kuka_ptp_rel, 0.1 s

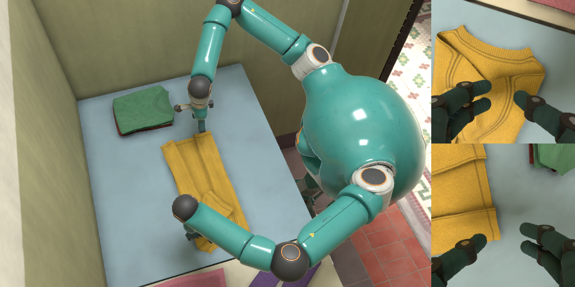R joints 137 73 -110 116 -77 79 -24, 461 -235 93, 1 -18 -98, -3 -98 18, 38, tips 0 -28 145, 12 27 147, -12 28 146. L joints 113 58 -85 85 -68 87 68, 524 151 59, -23 -8 -97, 92 31 -24, 25, tips 0 20 144, 12 -21 145, -12 -21 146. Torso joints 397. Base. Camera 598 665 1340, -12 -53 -84, -97 23 -2

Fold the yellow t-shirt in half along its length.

R: PTP_REL {A1 0.01, A2 0.07, A3 0.00, A4 0.07, A5 -0.02, A6 -0.01, A7 0.00}
R: GRIP(37.3)
R: SET_middle({middle_x 0.0, middle_y -1.4, middle_z -0.1})
L: PTP_REL {A1 0.02, A2 0.00, A3 0.01, A4 0.06, A5 -0.01, A6 0.00, A7 0.07}
L: GRIP(37.4)
